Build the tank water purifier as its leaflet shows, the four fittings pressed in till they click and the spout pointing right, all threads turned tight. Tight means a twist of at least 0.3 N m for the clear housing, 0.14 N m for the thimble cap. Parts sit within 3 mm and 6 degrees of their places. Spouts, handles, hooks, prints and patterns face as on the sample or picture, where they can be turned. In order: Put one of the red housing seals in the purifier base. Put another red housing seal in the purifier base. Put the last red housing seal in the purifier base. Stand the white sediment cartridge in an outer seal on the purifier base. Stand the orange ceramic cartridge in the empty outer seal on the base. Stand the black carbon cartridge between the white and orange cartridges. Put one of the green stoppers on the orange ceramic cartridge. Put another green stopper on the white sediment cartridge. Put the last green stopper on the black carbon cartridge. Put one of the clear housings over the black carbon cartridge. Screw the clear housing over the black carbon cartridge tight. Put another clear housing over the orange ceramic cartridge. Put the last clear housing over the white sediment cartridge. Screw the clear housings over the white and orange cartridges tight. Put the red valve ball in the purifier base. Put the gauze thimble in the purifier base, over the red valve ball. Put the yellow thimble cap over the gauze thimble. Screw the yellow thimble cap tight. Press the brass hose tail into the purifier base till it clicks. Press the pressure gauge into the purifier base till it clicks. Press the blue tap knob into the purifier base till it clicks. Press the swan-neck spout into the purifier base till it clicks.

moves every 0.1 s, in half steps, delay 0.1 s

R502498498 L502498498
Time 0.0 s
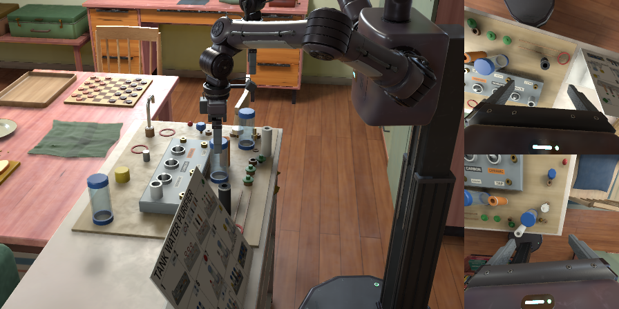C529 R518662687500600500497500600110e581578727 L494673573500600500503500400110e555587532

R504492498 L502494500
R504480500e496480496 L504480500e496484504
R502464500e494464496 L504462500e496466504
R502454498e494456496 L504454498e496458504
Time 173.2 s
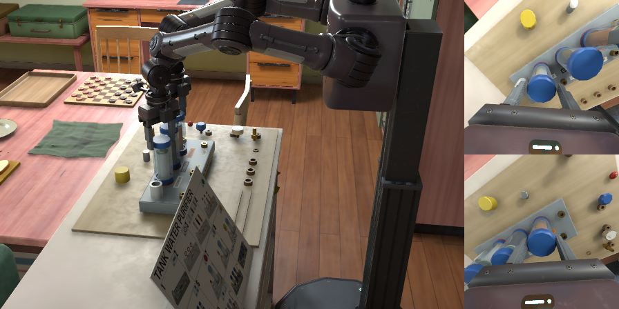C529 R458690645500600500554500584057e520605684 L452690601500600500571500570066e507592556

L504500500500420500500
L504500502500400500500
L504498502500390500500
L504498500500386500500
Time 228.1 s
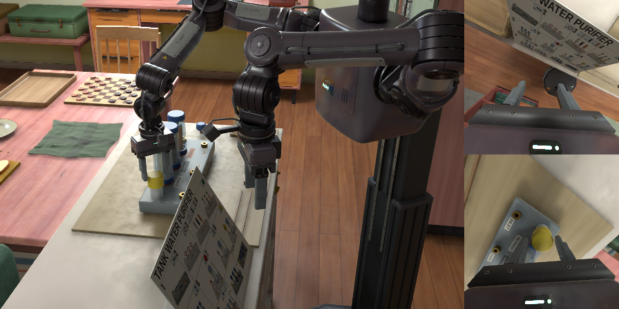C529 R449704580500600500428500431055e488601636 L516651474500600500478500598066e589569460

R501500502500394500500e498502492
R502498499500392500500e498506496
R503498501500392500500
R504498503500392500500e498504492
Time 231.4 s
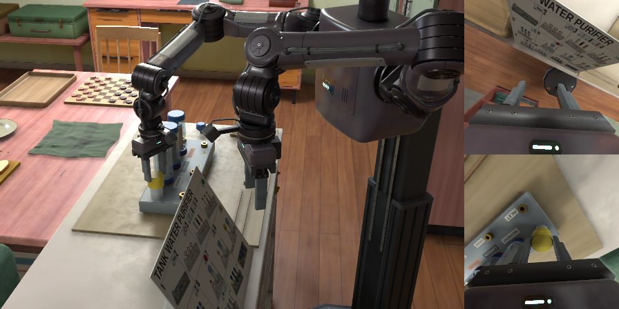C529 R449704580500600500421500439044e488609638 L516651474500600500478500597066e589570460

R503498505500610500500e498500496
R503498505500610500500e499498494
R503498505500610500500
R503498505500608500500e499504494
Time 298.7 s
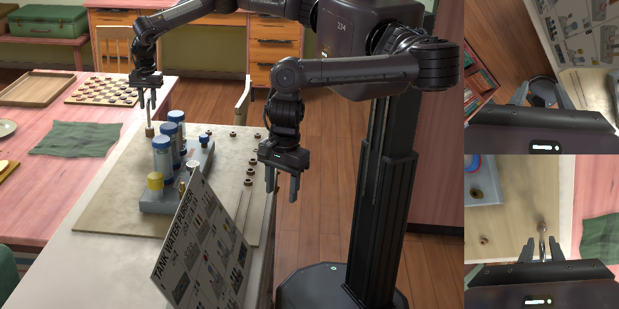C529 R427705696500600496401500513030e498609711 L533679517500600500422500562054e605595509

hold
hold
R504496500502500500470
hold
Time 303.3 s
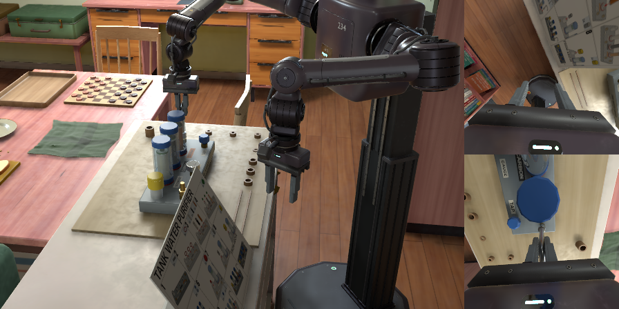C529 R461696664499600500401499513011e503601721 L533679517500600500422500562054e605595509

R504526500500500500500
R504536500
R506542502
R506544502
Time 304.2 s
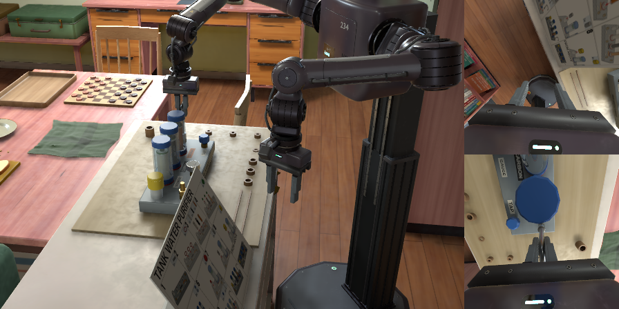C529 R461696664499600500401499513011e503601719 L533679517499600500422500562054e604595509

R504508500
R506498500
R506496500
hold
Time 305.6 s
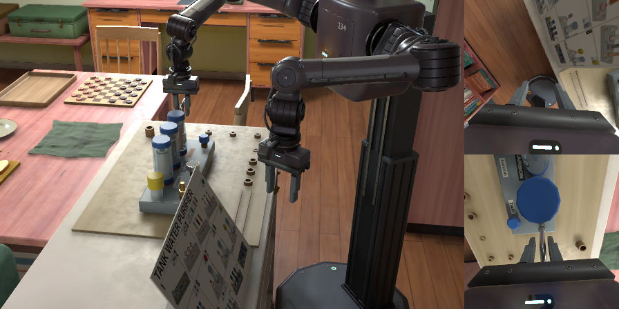C529 R461695664499600500401499513024e503601720 L533679517499600500422500562054e605595509

R502472502
R504444502e506476502
R506416502e512458503
R515404513e521448512
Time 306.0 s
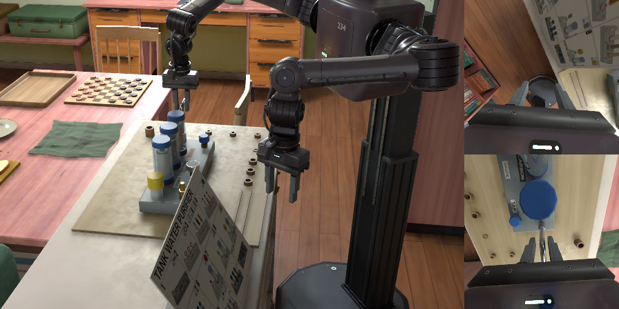C529 R461686665499600500401499513024e505595722 L532679517500600500422500562054e605595509

R528406528e530448522
R530422534500500498540e532458524
R524446528500500498540e525470516
R515470517500500498540e514480505
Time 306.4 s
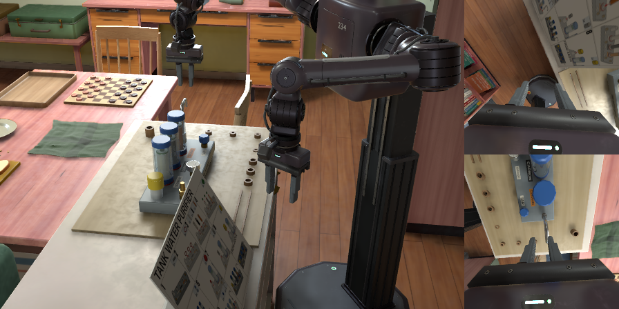C529 R466668670499600500401499513024e513587728 L533679517500600500422500562054e605595509

R508488507500500500540e504488498
R502498502500500500540e496496494
R502500500500500500540
R502500500500500500527
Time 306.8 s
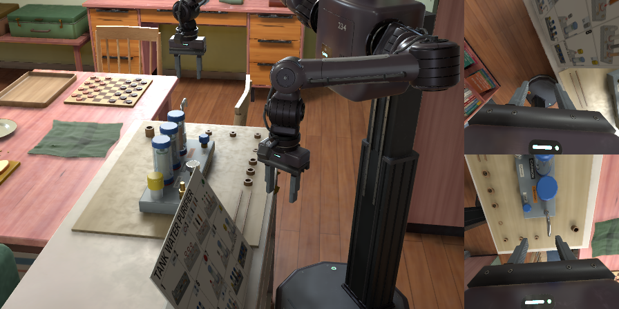C529 R467665671500600500401500513064e514585728 L533679517500600500422500562054e605595509

hold
R504498502
hold
hold
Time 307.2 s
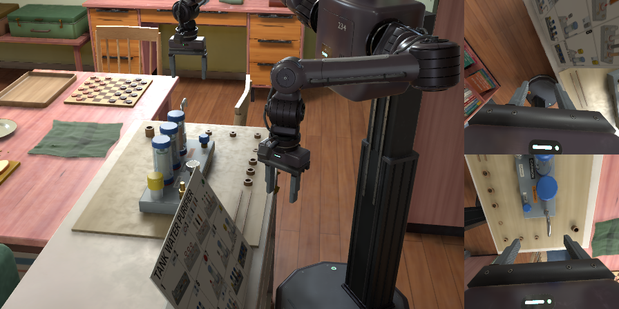C529 R467665671500600500401500513090e514585728 L533679517500600500422500562054e605595509

hold
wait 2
R500500502
hold
hold
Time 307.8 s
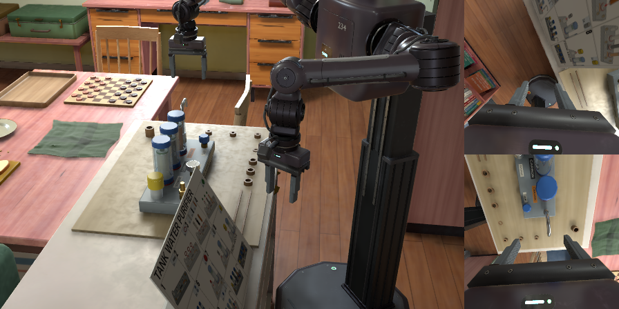C529 R467665671500600500401500513090e514585728 L533679517500600500422500562054e605595509

hold
hold
hold
hold
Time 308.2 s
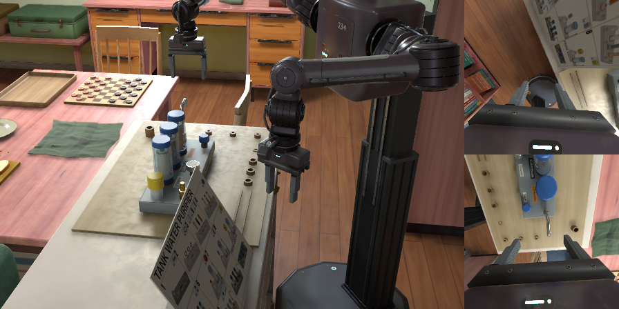C529 R467665671500600500401500513090e514585728 L533679517500600500422500562054e605595509

hold
hold
hold
hold
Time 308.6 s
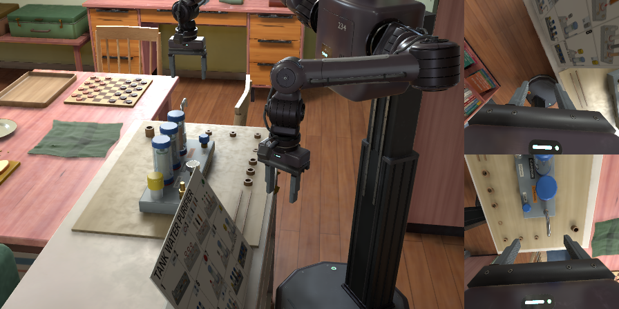C529 R467665671500600500401500513090e514585728 L533679517500600500422500562054e605595509

done
